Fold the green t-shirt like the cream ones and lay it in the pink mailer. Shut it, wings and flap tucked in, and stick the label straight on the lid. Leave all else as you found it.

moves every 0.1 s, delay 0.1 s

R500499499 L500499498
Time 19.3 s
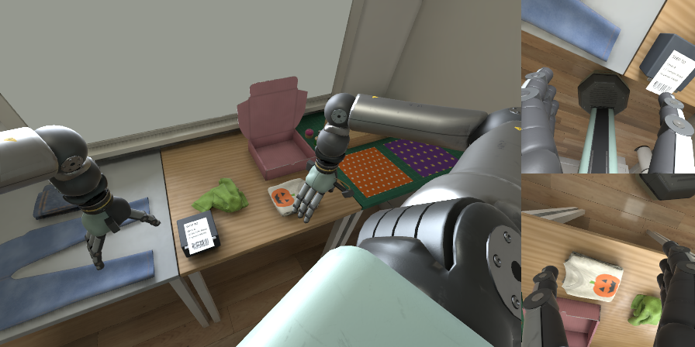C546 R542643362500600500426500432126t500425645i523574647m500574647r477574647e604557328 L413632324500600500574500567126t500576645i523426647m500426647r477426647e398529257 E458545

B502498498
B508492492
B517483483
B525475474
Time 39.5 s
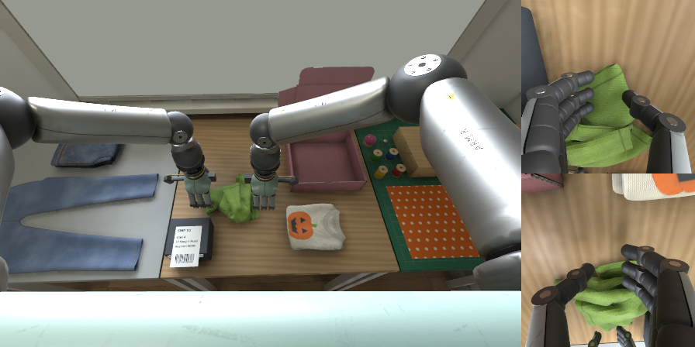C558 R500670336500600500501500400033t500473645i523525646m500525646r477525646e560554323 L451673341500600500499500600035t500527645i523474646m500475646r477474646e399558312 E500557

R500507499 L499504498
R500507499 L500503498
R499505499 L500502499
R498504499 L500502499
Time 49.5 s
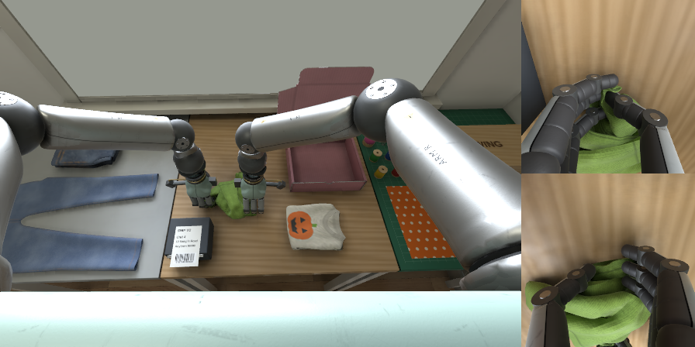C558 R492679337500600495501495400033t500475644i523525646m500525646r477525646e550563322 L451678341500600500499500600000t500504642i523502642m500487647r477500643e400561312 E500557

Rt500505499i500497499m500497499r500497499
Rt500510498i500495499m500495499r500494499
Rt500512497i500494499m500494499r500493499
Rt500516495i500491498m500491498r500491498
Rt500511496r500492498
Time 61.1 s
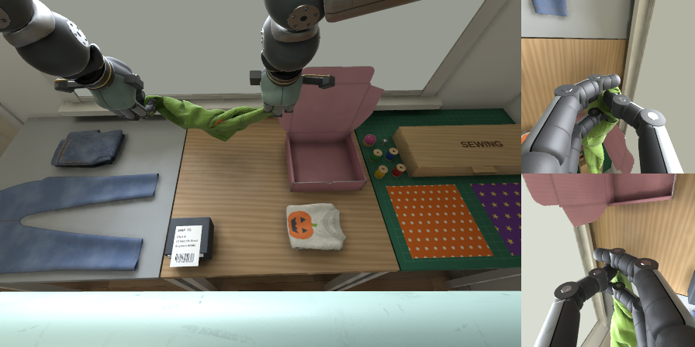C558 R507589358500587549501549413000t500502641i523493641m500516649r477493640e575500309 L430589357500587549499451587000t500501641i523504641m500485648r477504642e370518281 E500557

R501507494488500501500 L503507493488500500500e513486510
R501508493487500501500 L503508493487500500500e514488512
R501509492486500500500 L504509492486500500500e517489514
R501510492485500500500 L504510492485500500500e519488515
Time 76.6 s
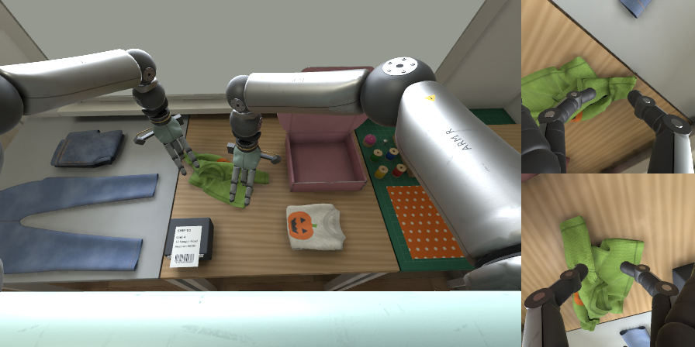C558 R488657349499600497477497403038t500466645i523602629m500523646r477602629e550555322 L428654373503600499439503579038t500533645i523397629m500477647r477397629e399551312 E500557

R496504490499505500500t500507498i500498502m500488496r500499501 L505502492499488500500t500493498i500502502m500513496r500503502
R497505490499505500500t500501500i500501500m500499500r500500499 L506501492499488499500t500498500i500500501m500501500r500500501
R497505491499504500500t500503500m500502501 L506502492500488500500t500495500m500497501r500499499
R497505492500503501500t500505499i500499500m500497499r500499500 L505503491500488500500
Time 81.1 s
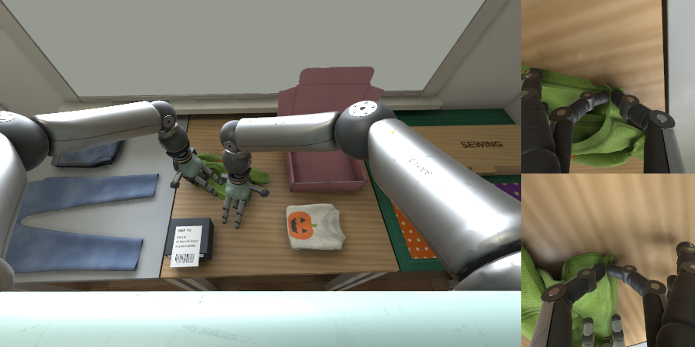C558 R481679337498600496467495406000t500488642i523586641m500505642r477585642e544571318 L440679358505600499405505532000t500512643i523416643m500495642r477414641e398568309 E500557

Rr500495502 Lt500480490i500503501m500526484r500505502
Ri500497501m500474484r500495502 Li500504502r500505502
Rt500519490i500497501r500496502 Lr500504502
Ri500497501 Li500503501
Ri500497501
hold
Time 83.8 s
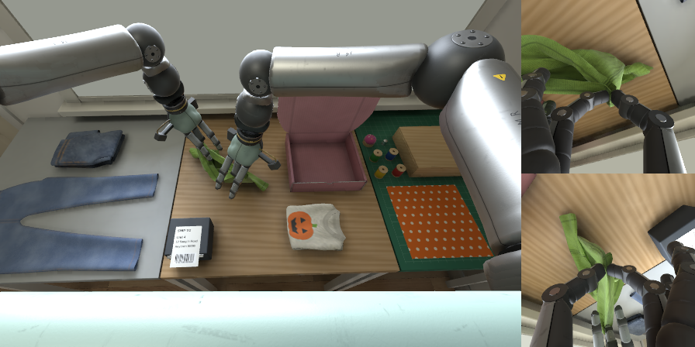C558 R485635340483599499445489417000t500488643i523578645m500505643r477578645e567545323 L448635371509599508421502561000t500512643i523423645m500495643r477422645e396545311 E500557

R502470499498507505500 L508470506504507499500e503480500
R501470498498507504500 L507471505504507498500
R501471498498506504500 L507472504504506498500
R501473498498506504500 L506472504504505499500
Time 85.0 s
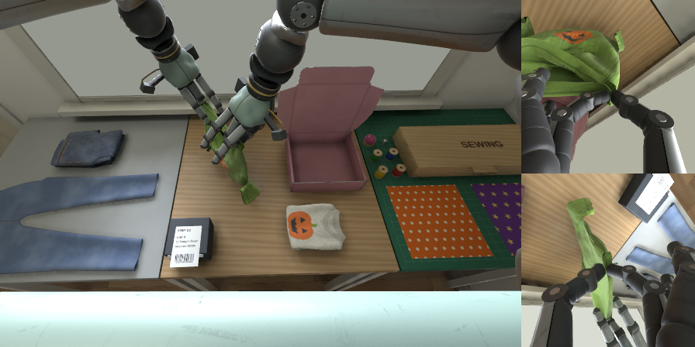C558 R485601339466594499428472437000t500488643i523578645m500505642r477578645e581528318 L456601378519596520439496579000t500512643i523423645m500495643r477422645e396523308 E500557

R501481497499504503500 L505480501503504499500
R500481497498504503500 L505480501503504499500
R500481496498504503500 L505481500502504499500
R501482496499504503500 L504482500502503499500
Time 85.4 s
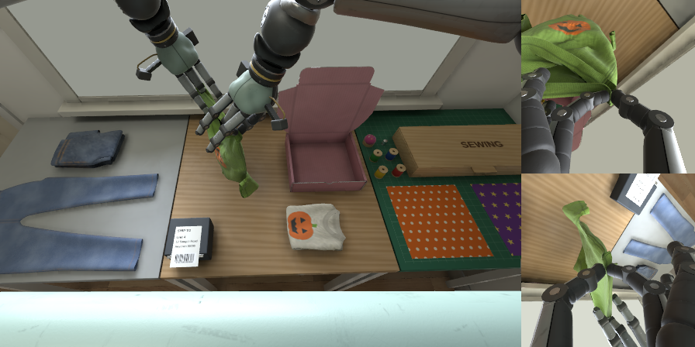C558 R485592338461592499425468442000t500488643i523578645m500505642r477578645e584526317 L458592379522595523444493583000t500512643i523423645m500495643r477422645e395520306 E500557

R501489497 L503488499
L501495499501501500500
hold
L500500499
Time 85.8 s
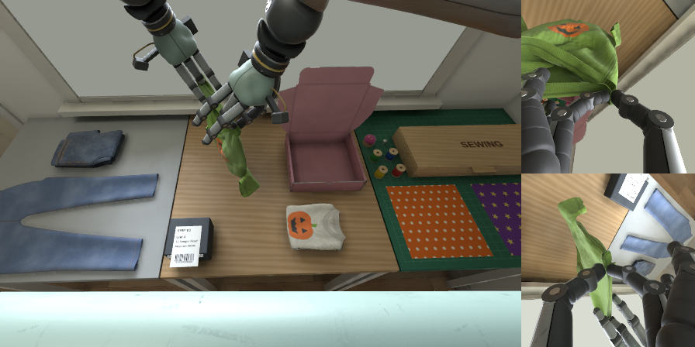C558 R485587338459591500424465445000t500488643i523578645m500505642r477578645e586525316 L459587379523594524447492584000t500512643i523423645m500495643r477422645e395518306 E500557

R500499499500501500500
hold
R501499498500500500500
hold
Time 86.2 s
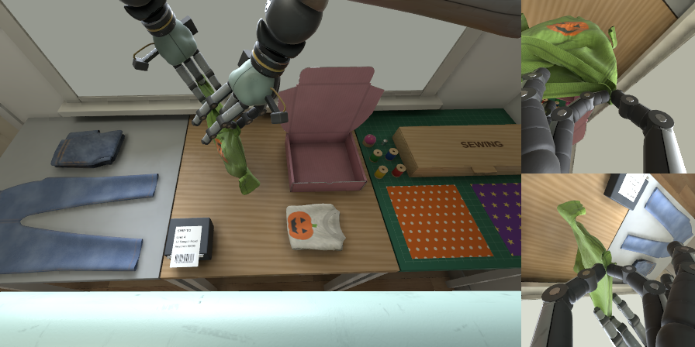C558 R485588338459591500423465446000t500488643i523578645m500505642r477578645e586525316 L459587379523594524447492584000t500512643i523423645m500495643r477422645e395518305 E500557

hold
hold
hold
hold
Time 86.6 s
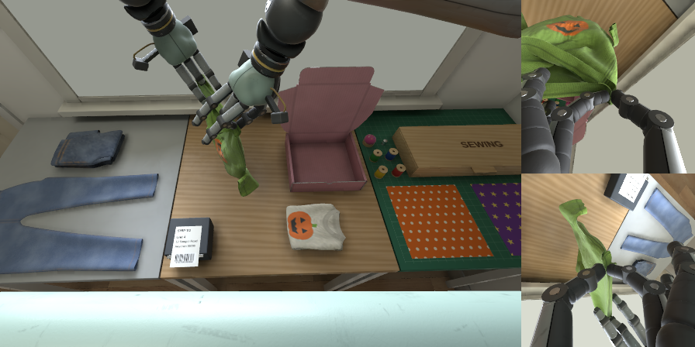C558 R485588338459591499423465446000t500488643i523578645m500505642r477578645e586525316 L459587379523594524447492584000t500512643i523423645m500495643r477422645e395518306 E500557

hold
hold
hold
hold
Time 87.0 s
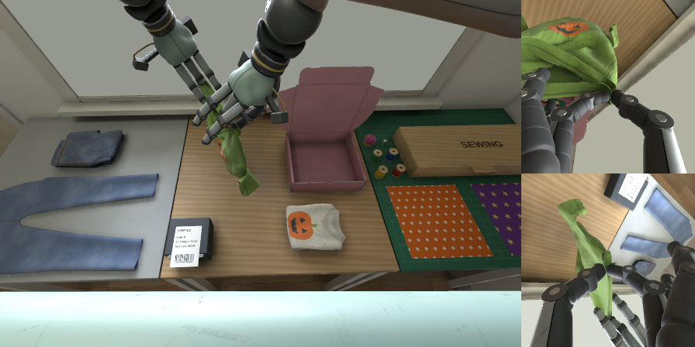C558 R485588338459591499423465446000t500488643i523578645m500505642r477578645e586525316 L459587379523594524447492584000t500512643i523423645m500495643r477422645e395518306 E500557

hold
hold
hold
hold
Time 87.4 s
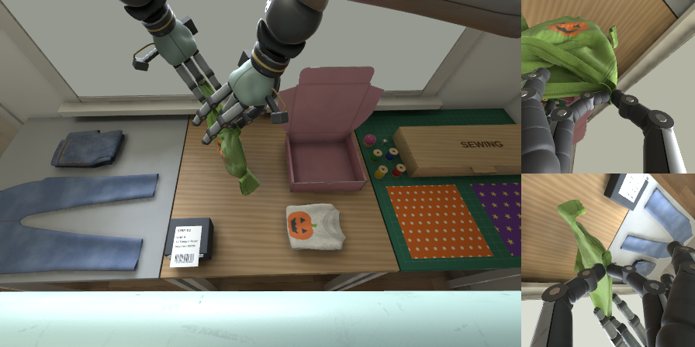C558 R485588338459591499423465446000t500488643i523578645m500505642r477578645e586525316 L459587379523594524447492584000t500512643i523423645m500495643r477422645e395518306 E500557

hold
hold
hold
hold
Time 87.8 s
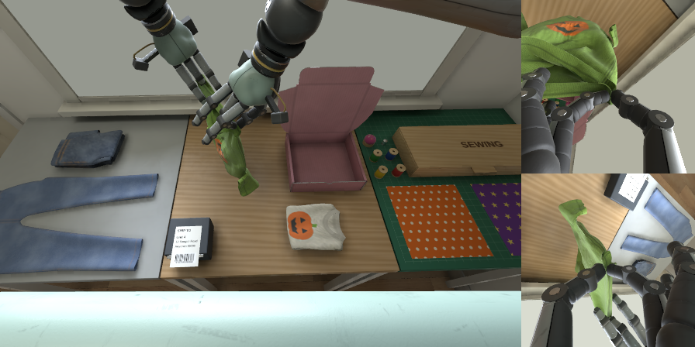C558 R485588338459591499423465446000t500488643i523578645m500505642r477578645e586525316 L459587379523594524447492584000t500512643i523423645m500495643r477422645e395518306 E500557

hold
R505499497498503501500 L511499499501503500500
R510500495497506502500 L521500500502506499500
R514500495497507503500 L526500501503507499500
R514500495496508503500 L526500500504507499500
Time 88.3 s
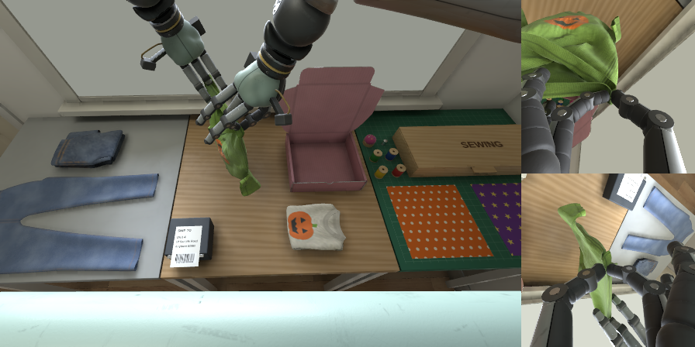C558 R488588337457590499421462451000t500488643i523578645m500505642r477578645e589526315 L465588380526594524452491587000t500512643i523423645m500495643r477422645e397519307 E500557

R513501494496508503500 L525500500504507499500
R512501494496508502500 L524501500503507499500e514499507
R512501495495508502500 L524501500503508499500
R512502495495508503500 L524501500504508499500
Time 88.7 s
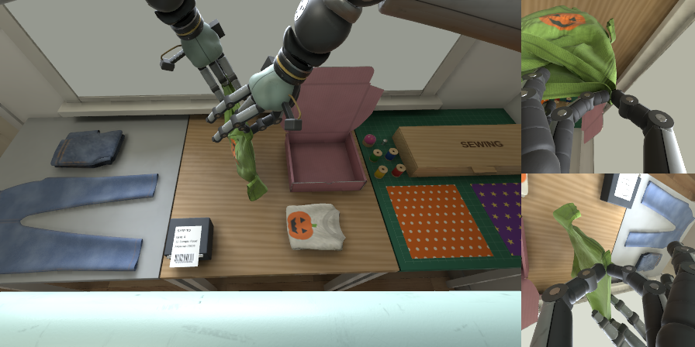C558 R493588335454589499417457464000t500488643i523578645m500505642r477578645e596529313 L476588381529592526461487591000t500511643i523423645m500495643r477422645e402519309 E500557

R512503496496508503500 L524502500504508499500
R513503497496508503500 L526502500504508498500
R513503497495508503500 L526503500504508498500
R513504497495508502500 L527505500503507499500
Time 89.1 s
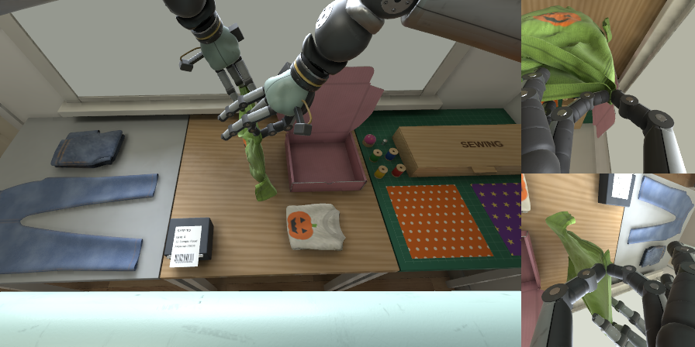C558 R498590334450586499416451477000t500488643i523578645m500505642r477578645e603533309 L487589381534590527472482594000t500511643i523423645m500495643r477422645e406520312 E500557

R515508497496508501500 L529508500503507500500
R517513498496507500500e514506491 L531512500503506500500
R516518498496506500500 L531518499502506499500
R513520499496507500500 L527520499502506499500
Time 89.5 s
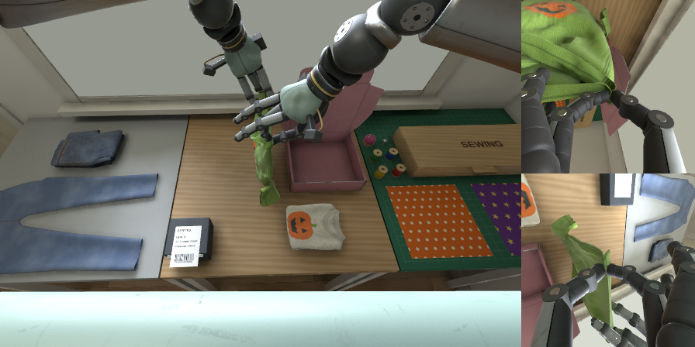C558 R505594334449586499415449490000t500488643i523578645m500505642r477578645e609537305 L500594382537589527482478596000t500511643i523423645m500495643r477422645e414522316 E500557

R507522499497506500500 L516521499502505500500
R500521499498504500500 L504520499501504502500
R489522498 L490522499499502503500
R480523498 L480523499498501504500e500505501
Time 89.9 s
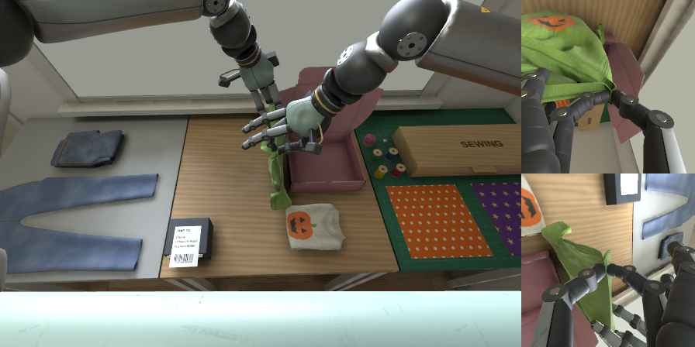C558 R507604334448586499414448499000t500488643i523578645m500505642r477578645e612542303 L505604382537589526489477597000t500511643i523423645m500495643r477422645e419527318 E500557

R472524499 L472524499498501505500
R467524499 L467523499497501505500
R465526498 L465525498497501505500
R467525499e471512516 L467525499497501505500
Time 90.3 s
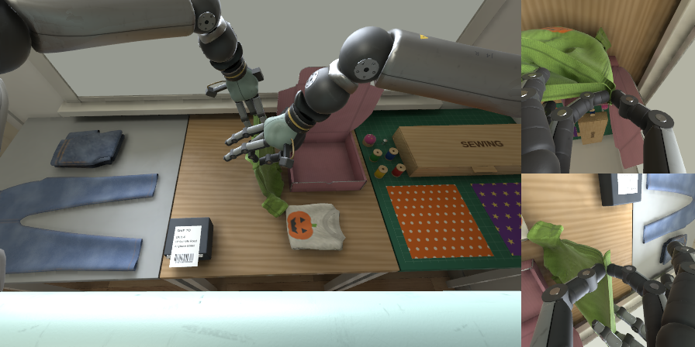C558 R495615333448586499414448499000t500488643i523578645m500505642r477578645e604548310 L493614382531593521492480598000t500511643i523423645m500495643r477422645e417529318 E500557

R469525498 L470525499498501505500
R472525498 L472524499498501505500
R474525498 L474524498498500505500
R475524499 L475524498498500505500
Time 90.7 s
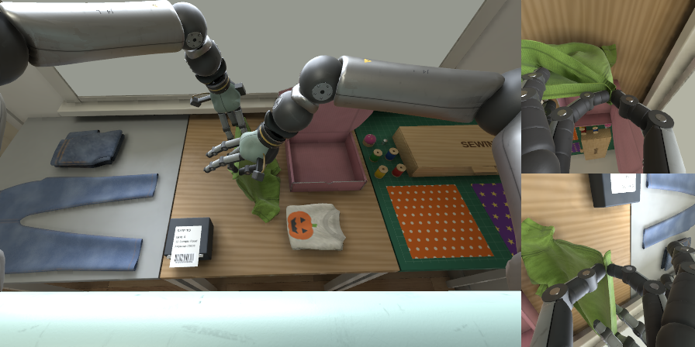C558 R482626333448586499414448499000t500488643i523578645m500505642r477578645e592554316 L480626382525595517495483598000t500511643i523423645m500495643r477422645e413533318 E500557

R475524499 L474524499498500505500
R474524499 L474524499498500504500
R475524499 L476523499498501504500
R476523499 L476523499498501505500
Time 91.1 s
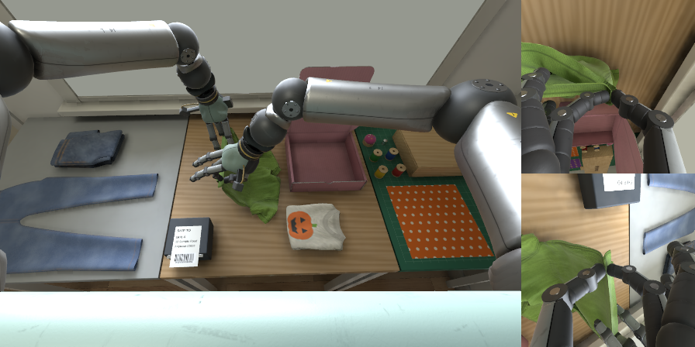C558 R470637333448586499414448499000t500488643i523578645m500505642r477578645e581561318 L469637382519597514496486599000t500511643i523423645m500495643r477422645e412537318 E500557

R477522498 L477522499498500504500
R478522498e474510502 L478521499499500504500
R478521499e474510501 L479520498499500504500
R479520499 L479520498498500504500
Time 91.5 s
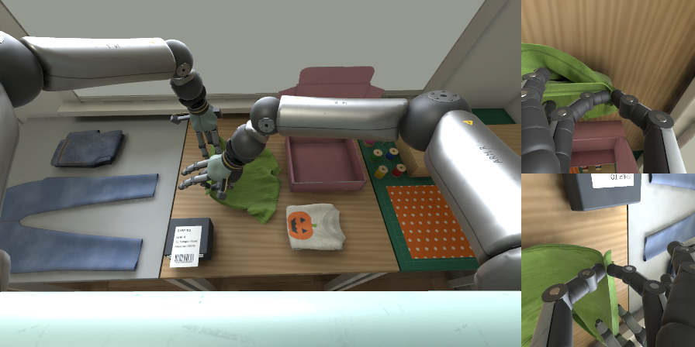C558 R460647333448586499414448499000t500488643i523578645m500505642r477578645e570567319 L458647381513599511497489599000t500511643i523423645m500495643r477422645e411542318 E500557

R480520498 L480520499498500503500
R480519499 L480520499498501503500
R481519499 L481518499498501503500
R481518499 L482517499498500503500
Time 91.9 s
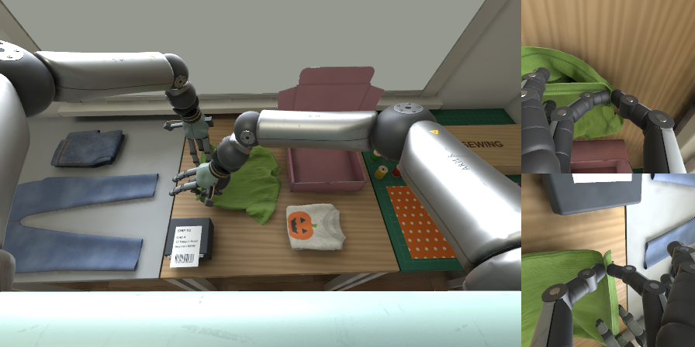C558 R451656333448586499414448499000t500488643i523578645m500505642r477578645e560573319 L449656381508599508498492600000t500511643i523423645m500495643r477422645e412547318 E500557

R482517499500500501500 L482517499498500503500
R484516499 L483516499498500502500
R484517498500501501500 L484516499498500502500
R484516499501501502500 L485515499498500502500
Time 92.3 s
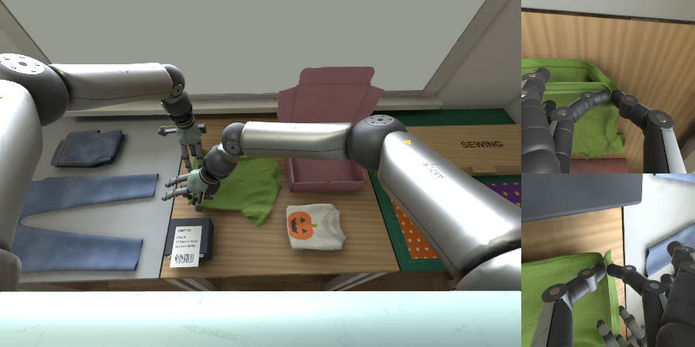C558 R443663333448585499415448499000t500488643i523578645m500505642r477578645e551578317 L442663381505600505499495600000t500511643i523423645m500495643r477422645e414552318 E500557

R484515498 L484516498498500502500
R485514499 L484515498498500502500
R485515499500500501500 L485515498498500503500
R486514499 L486513499e510520500
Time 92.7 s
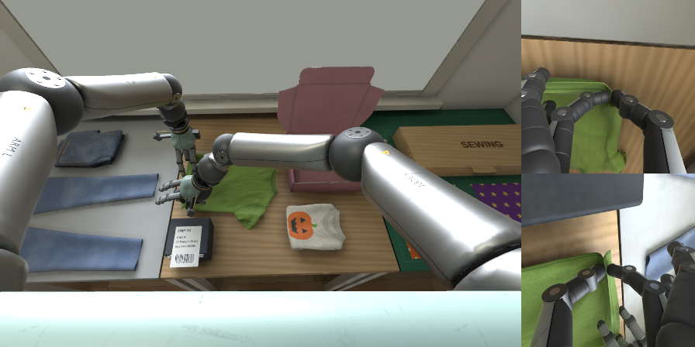C558 R435671333446584499416446499000t500488643i523578645m500505642r477578645e543582314 L434671381502600501499499600000t500511643i523423645m500495643r477422645e416557319 E500557

R493508499 L492508498
L497502498500500501500
hold
hold
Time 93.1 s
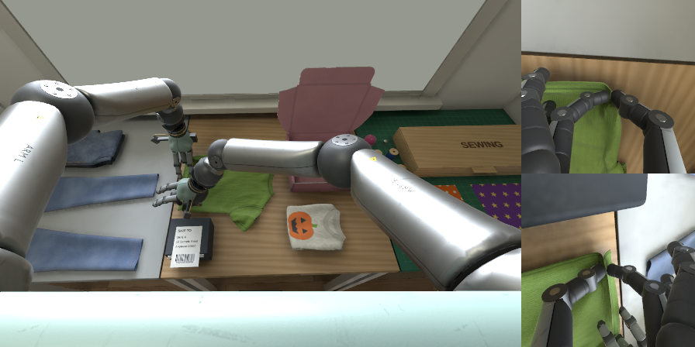C558 R432675333446584499416446499000t500488643i523578645m500505642r477578645e538584311 L431675381500600500499500600000t500511643i523423645m500495643r477422645e418562318 E500557

R501499499
hold
R500499499
R500499499
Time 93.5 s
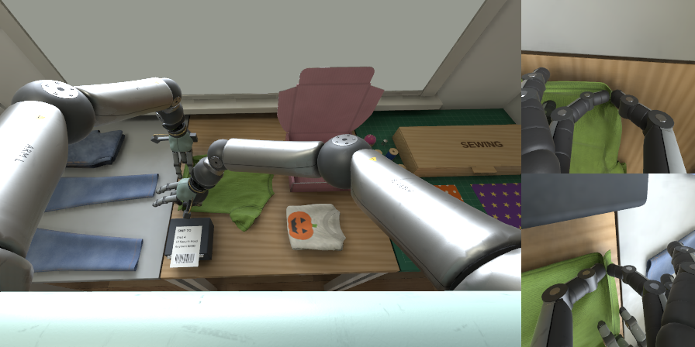C558 R432675333446584499416446499000t500488643i523578645m500505642r477578645e538584311 L431675381500600500499500600000t500511643i523423645m500495643r477422645e418562318 E500557

hold
hold
hold
R501501499 L500505499497500500500
R500502499 L500508500495500500500
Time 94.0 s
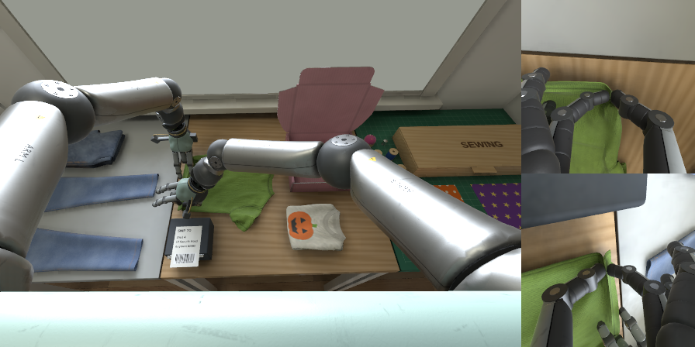C558 R432675333446584499416446499000t500488643i523578645m500505642r477578645e538584311 L431675381500600500499500600000t500511643i523423645m500495643r477422645e418562318 E500557

R500502499 L503507500496500500500
R501500499t500519491m500475485 L502503500t500481491m500525485
Rt500518491m500476486 L501501499t500483492m500523487
R501498498t500515493m500479489 L500499500t500486494m500519491
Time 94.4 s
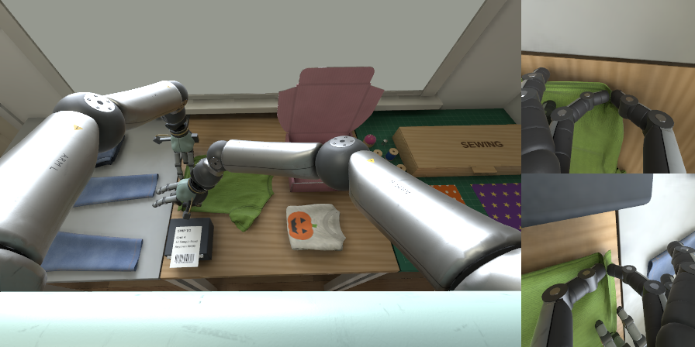C558 R431676333446584499416446499000t500489643i523578645m500505643r477578645e537585311 L431678382500600495499505600000t500511643i523423645m500495643r477422645e428568319 E500557

R501497498t500512495m500483492 L500499501t500490496m500513494
Rt500511496m500486494 L501499501t500492497m500510496
R501498500t500508497i500506497m500491496r500506497 L501499501t500495498i500493497m500505498r500494497
R501498499t500501500i500514492m500501501r500514492 L501498500t500500499i500486493m500498501r500486492
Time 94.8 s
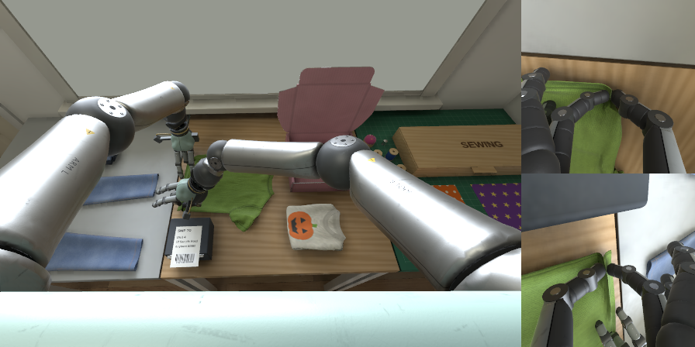C558 R432675333446584499416446499000t500488643i523578645m500505643r477578645e537585311 L431678384500600495499505600000t500512644i523423645m500494644r477422645e431570319 E500557

Rt500494501i500519489m500511503r500523485 L501498500t500507501i500479487m500489503r500481489
R501498499t500496501i500515490m500509503 L500498500t500504502i500483489m500492503r500483489
R501497499t500492501i500511492m500511502r500511491 L500498500t500507501i500488491m500490502r500488491
Rt500497501i500507494m500504501 L501499500t500504501i500494495m500496501
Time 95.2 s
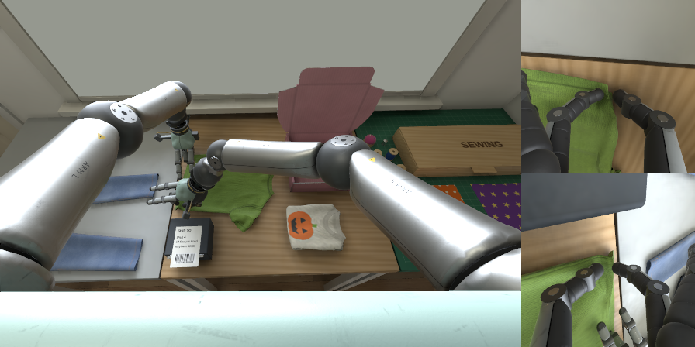C558 R432675333446584499416446499011t500485644i523597634m500514646r477600632e537585311 L431678385500600495499505600011t500515644i523402633m500486646r477402633e434572319 E500557

R501498500t500495500m500505500r500502498 L501499500t500508501m500495500r500496496
R501498500t500498500m500502500 L501499500t500506501m500499500
R500497499t500495500m500505500 L501499500t500509501i500498498m500496500r500497497
R501496499t500494500m500505500 L501498500t500513501m500494500r500497498
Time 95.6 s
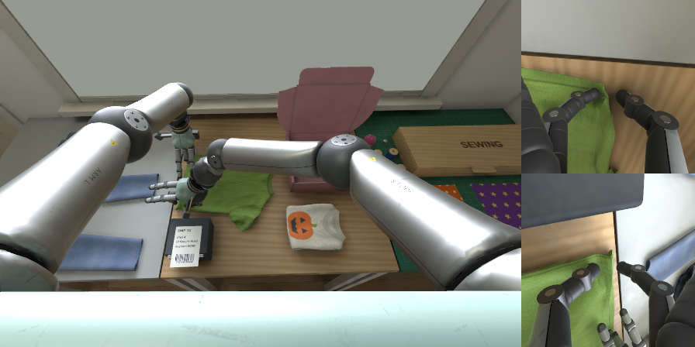C558 R431674333446584499416446499021t500480645i523602629m500519646r477603629e537584311 L431678387500600495499505600020t500519644i523399631m500482647r477400632e438574318 E500557

R502487499e503491505 L500495498502499500500t500514501m500493500
R504478499 L499491496t500512500e488490502
R505477499501499500500 L498488494503500500500t500504500e479488503
R506479498501497499500m500501500 L499484494503501500500t500498500i500498498m500501500e473487502
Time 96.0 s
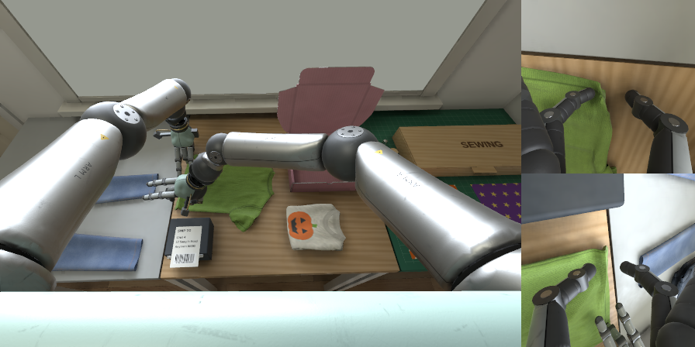C558 R432668333446584500416446499030t500475645i523602629m500523646r477603629e539581313 L430676387500600497498503600039t500532645i523399631m500475647r477398630e436572318 E500557

R509482498502495497500 L499480495t500495500e476485500
R512483497503492496500 L499481496501500500500t500495500m500501500e483487501
R516485496504490496500 L497483495t500498499i500498498m500502499
R521485495505490496500 L496482494t500495499i500499499m500507498r500502502
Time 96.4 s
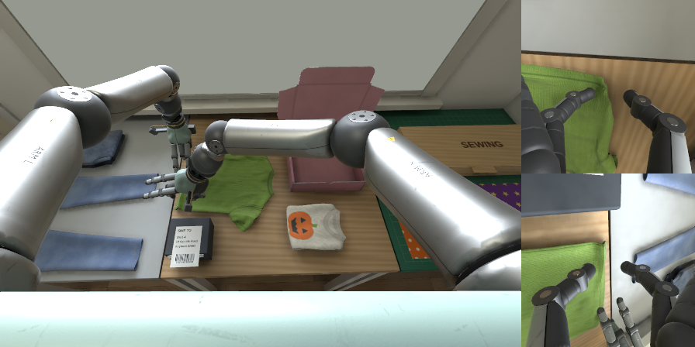C558 R437661332449586498414449489031t500475645i523602629m500524647r477603629e543575317 L430669386500600501499499600035t500528645i523400631m500476647r477398629e423565319 E500557

R525485493505490495500 L495482493t500499500i500498498m500501500r500499500
R529484491505489495500 L494482493t500497499i500498498m500503499r500501501
R533485490505488495500 L493484492t500499500i500496496m500496501r500500499
R536487490505488495500e523480506 L493485492
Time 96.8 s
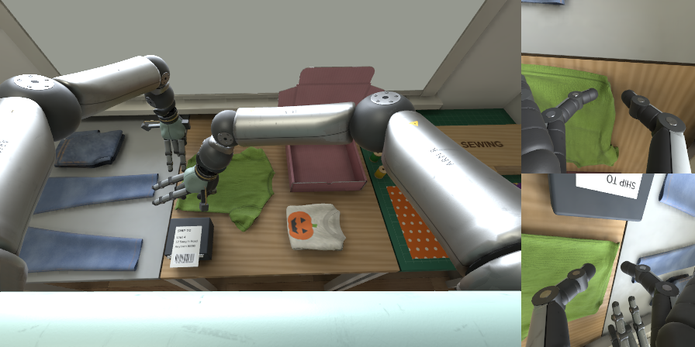C558 R446655330455589498414456474031t500475645i523602629m500524647r477603629e550568320 L427663384500600500499500600029t500526645i523401632m500479646r477398630e414559318 E500557

R539487490505488494500 L493487493r500497497
R542489490505488494500 L493487494i500497498r500498498
R543490491506487494500 L494488493
R543491493506487494500 L494490493
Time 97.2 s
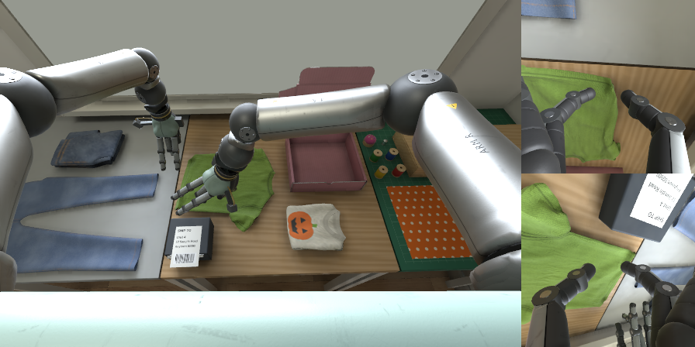C558 R466650325464593498418467453031t500475645i523602629m500524647r477603629e561560322 L423657382500600500499500600031t500525644i523399631m500476647r477401632e408555316 E500557

R540492495505487494500e521481500 L497494495
R539494497504487494500e520482499 Li500499499r500497498
R536495498504488494500e519486498
R536496499503488495500e519488497 L501499499r500496496
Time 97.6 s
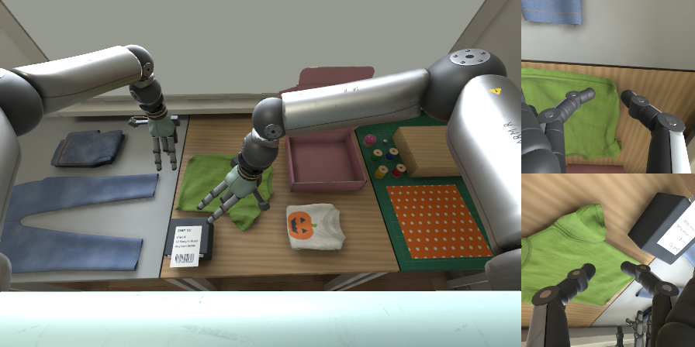C558 R483647324472596499427478435031t500475645i523602629m500524647r477603629e571552322 L422655381500600500499500600032t500525644i523398629m500476647r477401632e404553315 E500557

R534496499502488495500e517487497 Lr500497497
R533496499502488495500e515487498
R531497498502489495500
R530497499502490496500
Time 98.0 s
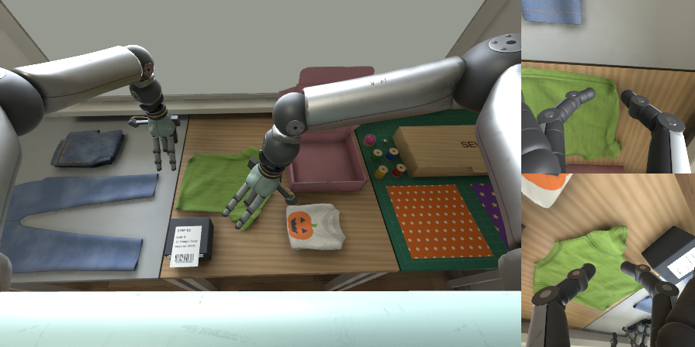C558 R497646324479598499439486422031t500475645i523602629m500524647r477603629e579546320 L422655381500600500499500600032t500525644i523397629m500476647r477398629e404554315 E500557

R529498499502490496500
R528497500502490496500
R527498499502491496500
R526499499502492496500
